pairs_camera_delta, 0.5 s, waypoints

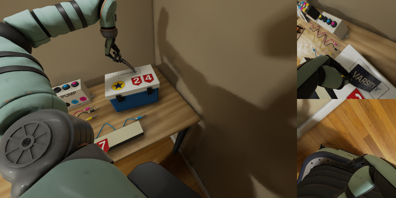R 246 749 584, -42 -28 86, 21 89 40, 81, tips 13 -10 103, 18 89 104, 3 90 105. L -134 -195 534, 55 42 72, 78 -56 -28, 0, tips 14 -43 102, 14 -51 104, 6 -38 53. Base. Head 36 44. Camera 1347, -8 -63 -77

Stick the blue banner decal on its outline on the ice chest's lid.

R: position x=+0 y=+0 z=+0 rotation rx=+0.1 ry=+0.0 rz=+0.0 thumb thumb_x=+0 thumb_y=+0 thumb_z=+0 index index_x=+0 index_y=+0 index_z=+0 middle middle_x=+0 middle_y=+0 middle_z=+0 | L: position x=+1 y=+21 z=+25 rotation rx=-0.6 ry=-1.2 rz=+0.9 grip=+1 thumb thumb_x=+2 thumb_y=-10 thumb_z=-5 index index_x=+2 index_y=+12 index_z=-5 middle middle_x=+0 middle_y=+0 middle_z=+0 | base forward=+0 left=+0 turn_left=+0.0
